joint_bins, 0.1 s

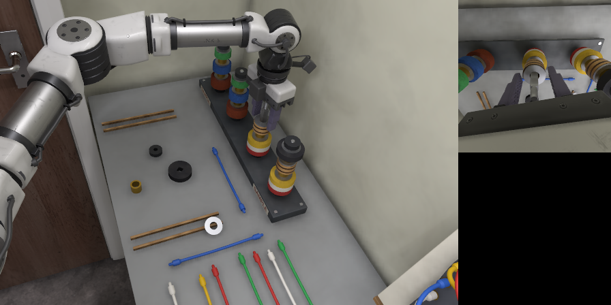R joints -30 99 93 73 -99 -90 157, 857 -67 948, 1 0 -100, -33 -94 0, 48. Torso joints 631. Base. Camera 250 -369 1555, 57 36 -74, 61 -79 8

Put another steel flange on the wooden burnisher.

128 128 128 128 128 128 128 124 128 128 128 128
